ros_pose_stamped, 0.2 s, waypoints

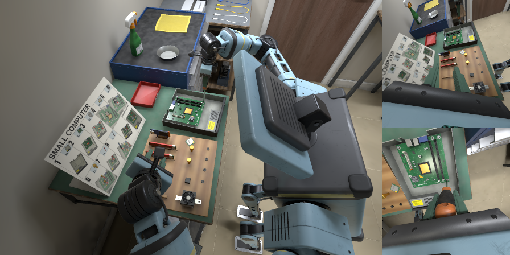R 454 -393 171, 3 2 -100, -3 -100 -2, 33. L 528 133 326, 16 -79 -59, -87 17 -47, 35. Base. Camera 365 417 911, 11 -57 -81, -98 -20 0
right_pose: {position: {x: 0.4540, y: -0.3934, z: 0.1714}, orientation: {x: -1.000, y: 0.014, z: -0.014, w: 0.010}}
right_gripper: {position: 0.0329}
left_pose: {position: {x: 0.5283, y: 0.1331, z: 0.3257}, orientation: {x: 0.484, y: -0.747, z: 0.423, w: 0.169}}
left_gripper: {position: 0.0347}
base: {forward: 0.0000, left: 0.0000, turn_left: 0.000}

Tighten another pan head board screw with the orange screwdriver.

right_pose: {position: {x: 0.4541, y: -0.3955, z: 0.1718}, orientation: {x: -0.900, y: -0.435, z: -0.010, w: 0.010}}
right_gripper: {position: 0.0000}
left_pose: {position: {x: 0.5285, y: 0.1328, z: 0.3256}, orientation: {x: 0.482, y: -0.748, z: 0.425, w: 0.169}}
base: {forward: 0.0000, left: -0.0002, turn_left: 0.000}
